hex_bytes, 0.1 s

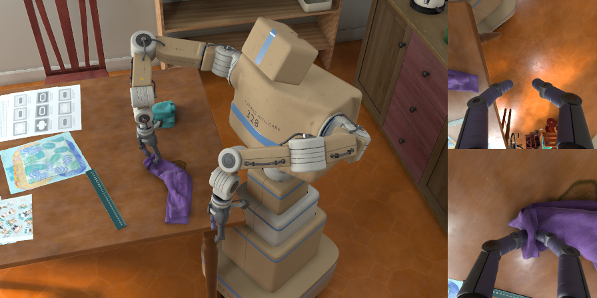R -269 1465 1373, 0 100 1, 79 1 -62, 2, tips 0 4 142, 0 23 144. L -13 1345 946, -11 99 -4, 24 -1 -97, 30, tips 0 24 146, 0 -23 147. Base. Camera 2265, 1 72 70, 100 -1 0

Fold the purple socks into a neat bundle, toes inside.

7DF88D7457FD801898FFF800800800800800800800800800800800800C23800800800800800800800800800
